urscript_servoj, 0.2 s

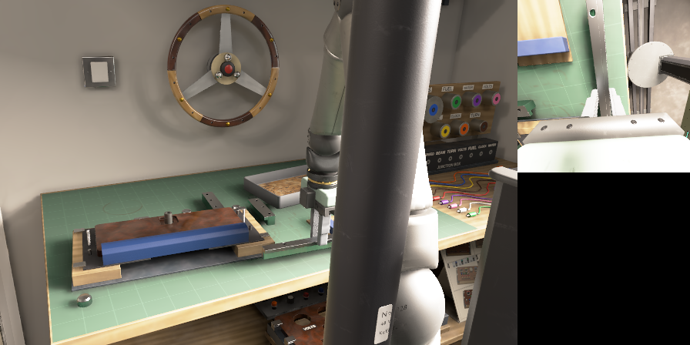R joints 10 15 -13 125 5 40 68, 407 -148 900, 0 0 -100, -100 8 0, 20. Torso joints 467. Base. Camera -287 352 1333, 84 -43 -32, -44 -90 2
servoj([0.1815, 0.2675, -0.2233, 2.1813, 0.0902, 0.6986, 1.1894])
rq_move(209)
set_torso([0.467])
set_base([0.000, 0.000, 0.0000])

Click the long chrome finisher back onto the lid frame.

servoj([0.1178, 0.2340, -0.2148, 2.1205, 0.0676, 0.7912, 1.2812])
rq_move(255)
